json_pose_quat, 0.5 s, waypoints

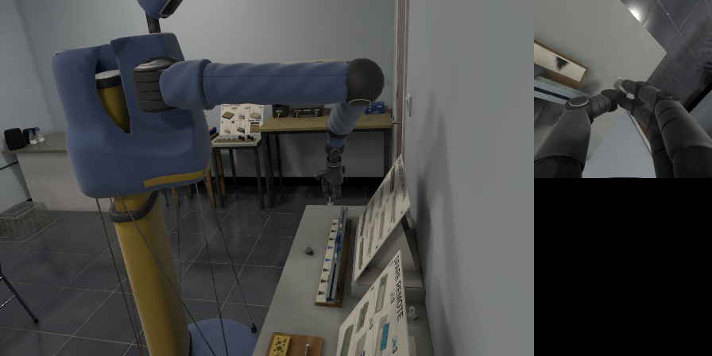R 643 86 87, 1 33 -94, -18 93 32, 0, tips 0 -5 174, 15 6 177, -15 3 176. Base. Camera 288 -1400 798, 6 93 -37, 99 -10 -10
{"arm": {"position": [0.643, 0.086, 0.087], "rotation": [0.020, -0.090, 0.982, 0.167], "gripper": 0.000, "thumb": [0.000, -0.005, 0.174], "index": [0.015, 0.006, 0.177], "middle": [-0.015, 0.003, 0.176]}, "base": [0.000, 0.000, 0.000]}

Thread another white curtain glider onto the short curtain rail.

{"arm": {"position": [0.701, 0.060, 0.080], "rotation": [0.008, -0.165, 0.972, 0.167], "thumb": [0.000, 0.015, 0.162], "index": [0.015, -0.013, 0.168], "middle": [-0.015, -0.014, 0.167]}}
